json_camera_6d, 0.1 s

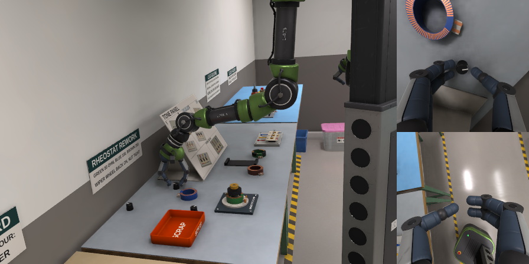R 752 -241 1838, 20 68 70, 93 8 -35, 13, tips 0 -16 130, 12 14 131, -12 14 130. L -87 186 1357, 9 96 27, -100 8 2, 29, tips 0 24 145, 12 -23 146, -12 -23 147. Base. Camera 572, -9 -96 -28
{"right": {"position": [0.752, -0.241, 1.838], "rotation": [0.297, -0.726, 0.620, 0.933, 0.082, -0.351], "gripper": 0.013, "thumb": [0.000, -0.016, 0.130], "index": [0.012, 0.014, 0.131], "middle": [-0.012, 0.014, 0.130]}, "left": {"position": [-0.087, 0.186, 1.357], "rotation": [-0.001, 0.275, -0.961, -0.996, 0.084, 0.025], "gripper": 0.029, "thumb": [0.000, 0.024, 0.145], "index": [0.012, -0.023, 0.146], "middle": [-0.012, -0.023, 0.147]}, "base": [0.000, 0.000, 0.000]}

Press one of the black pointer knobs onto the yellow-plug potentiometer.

{"right": {"position": [0.752, -0.241, 1.838], "rotation": [0.298, -0.726, 0.620, 0.933, 0.082, -0.351], "gripper": 0.013, "thumb": [0.000, -0.016, 0.130], "index": [0.012, 0.015, 0.131], "middle": [-0.012, 0.014, 0.130]}, "left": {"position": [-0.086, 0.194, 1.360], "rotation": [-0.001, 0.275, -0.961, -0.996, 0.083, 0.025], "gripper": 0.030, "thumb": [0.000, 0.024, 0.145], "index": [0.012, -0.023, 0.146], "middle": [-0.012, -0.023, 0.147]}, "base": [0.000, 0.000, 0.000]}
